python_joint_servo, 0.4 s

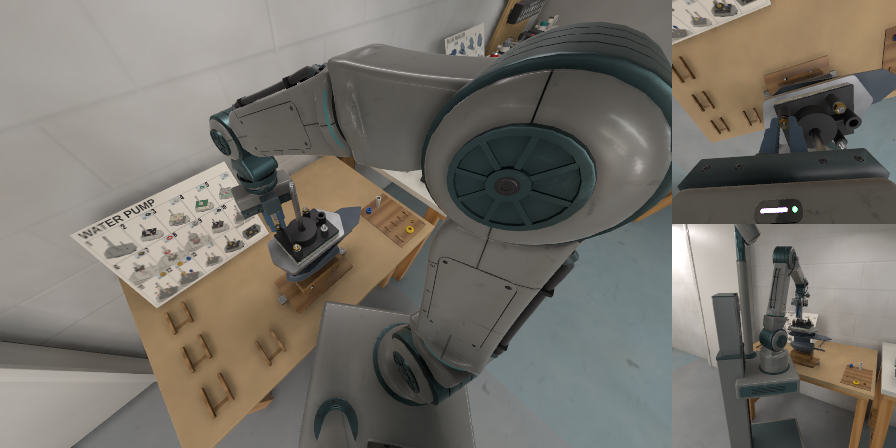R joints -35 9 25 109 -2 69 21, 269 342 314, -8 -6 -100, 64 -77 0, 12. Torso joints 463. Base. Head 9 55. Camera -5 161 739, 57 9 -82, 15 -99 0
arm.servo_j([-0.613, 0.155, 0.432, 1.894, -0.030, 1.198, 0.366])
arm.gripper.move(0.012)
torso.move(0.463)
base.move(0.000, 0.000, 0.000)
head.move(0.153, 0.958)

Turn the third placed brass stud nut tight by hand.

arm.servo_j([-0.600, 0.160, 0.464, 1.891, -0.065, 1.207, 0.102])
arm.gripper.move(0.027)
